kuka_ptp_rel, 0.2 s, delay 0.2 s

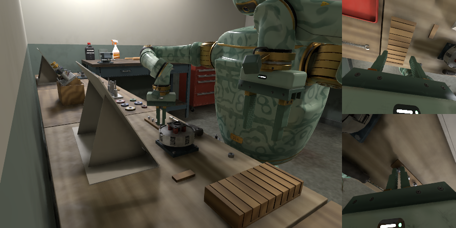R joints 99 61 -100 139 -131 100 -11, 356 -223 31, 1 1 -100, 87 -50 0, 9. L joints 119 64 -89 132 147 -120 -71, 385 254 178, 1 0 -100, 0 -100 0, 60. Torso joints 236. Base. Camera 764 516 342, -50 -81 -31, -86 52 2

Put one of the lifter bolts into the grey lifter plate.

R: PTP_REL {A1 6.29, A2 -5.53, A3 0.39, A4 -1.77, A5 6.49, A6 0.54, A7 -16.19}
R: GRIP(0.0)
L: PTP_REL {A1 0.15, A2 -0.07, A3 0.01, A4 0.05, A5 0.15, A6 -0.06, A7 0.16}
